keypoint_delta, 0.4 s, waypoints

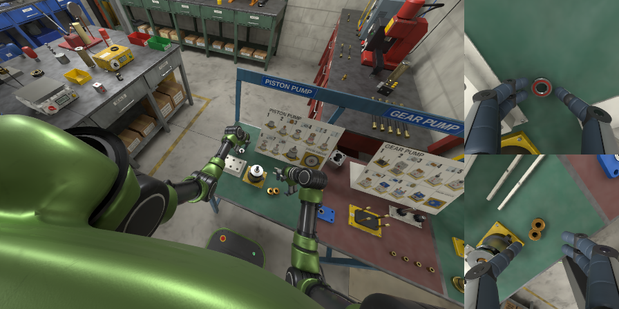R 257 744 286, 0 100 0, 45 0 -89, 62, tips 0 -40 145, 12 39 147, -12 39 146. L 65 858 577, 0 100 0, 81 0 58, 41, tips 0 30 145, 12 -29 147, -12 -29 147. Base. Camera 1700, 0 85 53, 100 0 0

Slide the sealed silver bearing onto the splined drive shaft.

R500500500498501504502501496i500500500m500501500 L500500500492500494507500505t500496500i500505500m500505500 B500500500
